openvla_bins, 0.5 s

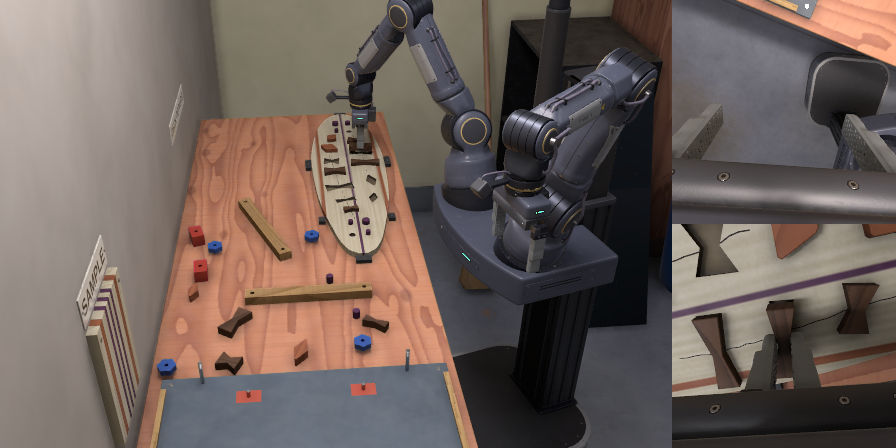R 74 -245 2264, 2 84 54, 7 -54 84, 12. L 320 41 1341, 2 84 55, -33 -51 80, 110. Base. Camera 1080, -2 -84 -54

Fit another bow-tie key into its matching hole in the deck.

129 138 133 128 128 128 0 128 128 128 128 128 128 255 128 128 128
